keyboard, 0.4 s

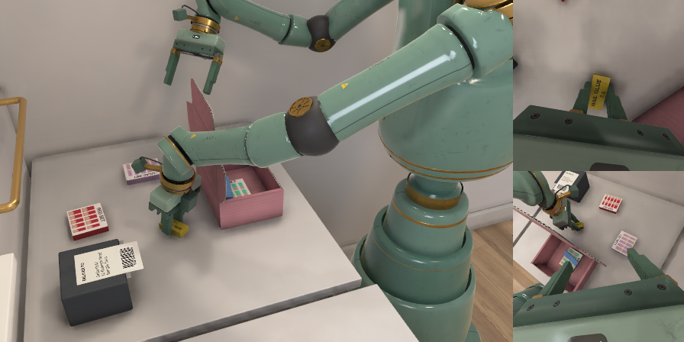R -160 480 1044, -29 78 -56, -88 1 47, 100. L -181 695 795, -18 98 11, 52 0 85, 27. Base. Camera 712, 0 57 82, 100 0 0

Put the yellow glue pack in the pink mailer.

L> x6
